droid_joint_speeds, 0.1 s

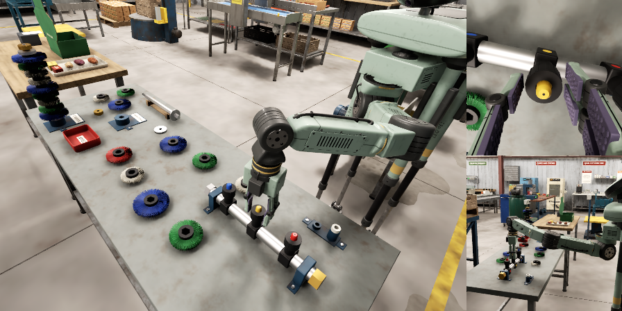R joints -47 103 85 69 -101 -99 -48, 829 127 114, 0 0 -100, -42 91 0, 47. Torso joints 536. Base. Camera 1126 441 617, -44 -66 -61, -85 52 5

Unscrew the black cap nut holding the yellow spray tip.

[0.01, -0.04, -0.09, 0.02, 0.11, -0.07, 2.06, 0.61, -0.003, 0.000, 0.000, 0.00]
